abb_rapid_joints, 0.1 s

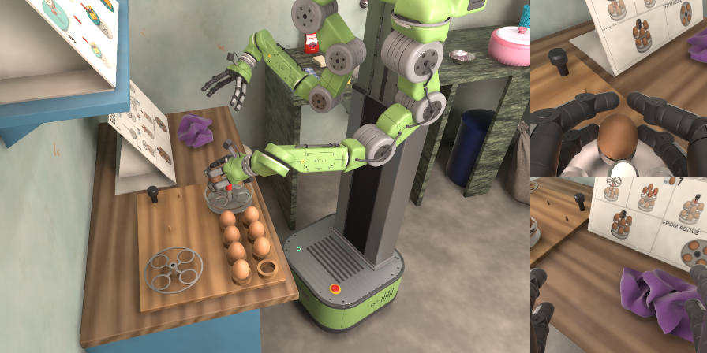R joints 70 -47 55 114 104 -127 75, 359 -347 162, 81 21 -55, 25 -97 0, 126, tips 18 -74 147, 18 74 147, -18 74 147, -18 -74 147. L joints -9 -24 64 65 71 -81 57, 547 -51 102, 40 -76 -52, -88 -47 0, 6, tips 18 14 142, 18 -7 141, -18 -25 146, -18 25 146. Torso joints 683. Base. Camera 930 852 884, -41 -65 -63, -84 54 -1
T_ROB_R: MoveAbsJ [69.7,-47.3,54.6,113.8,103.7,-127.3,74.6], vmax, fine, tool0;
T_ROB_R: g_MoveTo 126.1;
T_ROB_R: Set_thumb [18.4,-73.8,146.7];
T_ROB_R: Set_index [18.4,73.6,146.7];
T_ROB_R: Set_middle [-18.4,73.6,146.7];
T_ROB_R: Set_ring [-18.4,-73.6,146.7];
T_ROB_L: MoveAbsJ [-9.0,-24.4,64.3,64.7,70.6,-81.1,56.9], vmax, fine, tool0;
T_ROB_L: g_MoveTo 5.7;
T_ROB_L: Set_thumb [18.4,14.4,142.4];
T_ROB_L: Set_index [18.4,-7.3,141.0];
T_ROB_L: Set_middle [-18.4,-25.4,146.2];
T_ROB_L: Set_ring [-18.4,25.1,146.2];
Set_torso [683.5];
Set_base [0.0,0.0,0.0];

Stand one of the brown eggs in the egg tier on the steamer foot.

T_ROB_L: MoveAbsJ [-9.1,-24.1,63.0,64.2,70.5,-79.6,55.2], vmax, fine, tool0;
T_ROB_L: Set_index [18.4,-7.2,141.0];
T_ROB_L: Set_middle [-18.4,-6.1,139.8];
T_ROB_L: Set_ring [-18.4,5.5,139.3];
